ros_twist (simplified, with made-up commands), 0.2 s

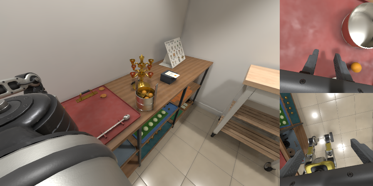R 369 -163 1253, 0 0 -100, 0 -100 0, 110. L 22 566 898, -4 -34 -94, -100 -6 7, 37. Base. Head 45 38. Camera 101 61 1310, 56 56 -62, 71 -71 0

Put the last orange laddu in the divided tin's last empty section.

right_twist: {linear: {x: 0.000, y: 0.000, z: 0.000}, angular: {x: 0.00, y: 0.00, z: 0.00}}
right_gripper: {position: 0.110}
left_twist: {linear: {x: -0.160, y: 0.071, z: -0.022}, angular: {x: -0.02, y: 0.05, z: 0.25}}
left_gripper: {position: 0.037}
cmd_vel: {linear: {x: 0.000, y: 0.000}, angular: {z: 0.00}}
head: {pan: 0.00, tilt: 0.00}
